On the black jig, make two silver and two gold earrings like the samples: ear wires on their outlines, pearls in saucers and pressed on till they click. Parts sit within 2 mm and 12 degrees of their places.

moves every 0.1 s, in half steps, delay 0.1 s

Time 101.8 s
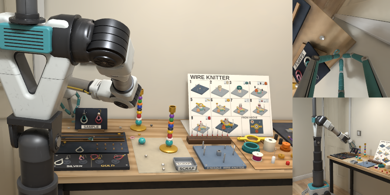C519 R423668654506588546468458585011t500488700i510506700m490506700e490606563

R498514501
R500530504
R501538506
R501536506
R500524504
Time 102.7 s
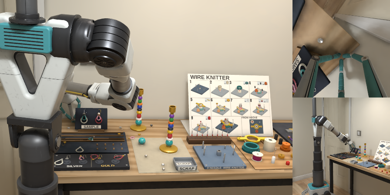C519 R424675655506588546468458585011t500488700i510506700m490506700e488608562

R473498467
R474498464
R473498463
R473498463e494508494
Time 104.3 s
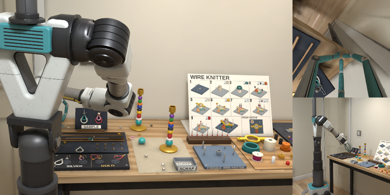C519 R412672639506588546468458585011t500488700i510506700m490506700e486613558

hold
hold
hold
hold
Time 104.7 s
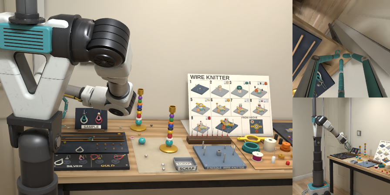C519 R412669638506588546468458585011t500488700i510506700m490506700e486612559

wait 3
R498486497
R498474492
R498462492496502500500
R498458492487502501500
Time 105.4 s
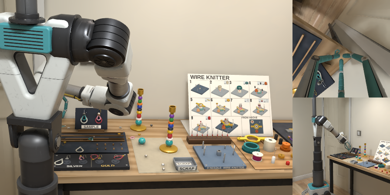C519 R412667638506588546468458585011t500488700i510506700m490506700e486612559

R497464499474500504500e485470530
R500472507463500504500
R501480513454500504500
R499486514450500506500
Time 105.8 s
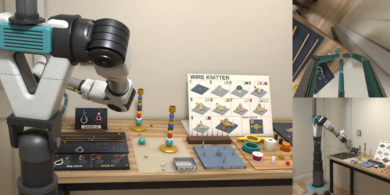C519 R412662637505593537469467589011t500488700i510506700m490506700e485608562

R498488513450500506500
R497490511455500506500
R498498508465500504500
R498506504477500504500
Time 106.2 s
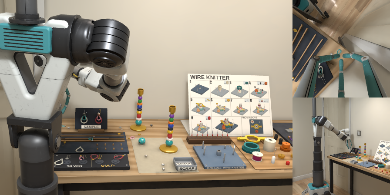C519 R412661638502600508470493595011t500488700i510506700m490506700e475599569

R497508499488500503500
hold
hold
R499500498
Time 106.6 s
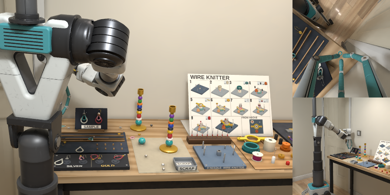C519 R412662638500600500470500595011t500488700i510506700m490506700e474598570

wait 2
Rt500496501i504502501m496502501
Rt500476506i521512506m479512506
Rt500453506i543525506m457525506
Rt500434500i552530501m448530501
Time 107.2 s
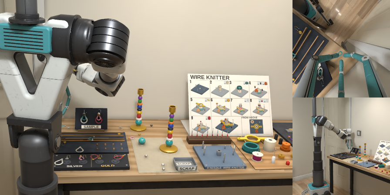C519 R412662638500600500470500595026t500480702i517510702m483510702e474598570

Rt500446495i540523497m460523497
Rt500468494i529516494m471516494
Rt500486496i519511495m481511495
hold
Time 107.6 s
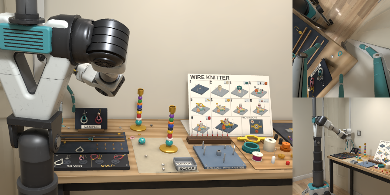C519 R412662638500600500470500595158t500410701i572541703m428542703e474598570

hold
R499484498
R499468498t500503500i497498500m503499500
R499446498t500509500i492496500m508496500
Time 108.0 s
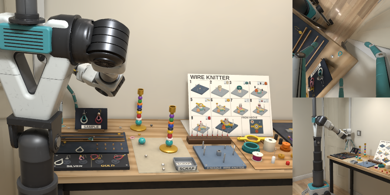C519 R412662638500600500470500595175t500404699i583548699m416548699e474598570

R497432499t500512500i489494500m510494500
R499424498t500512500i490494500m510494500
R500422496t500512500i490494500m510494500e507468519
R507424489500498500500t500512500i490494500m510494500e524464521
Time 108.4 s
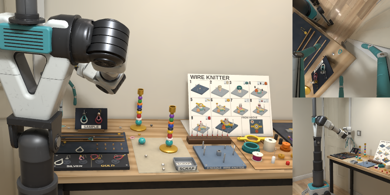C519 R412653638500600501470499595153t500417700i572542700m428542700e474595571

R518428480499494498500t500512500i490494500m510494500e543462521
R530442468499490498500t500512500i490494500m510494500e561466517
R540458458499488498500t500512500i490494500m510494500e576474510
R545476450497486499500t500512500i490494500m510494500e586478504
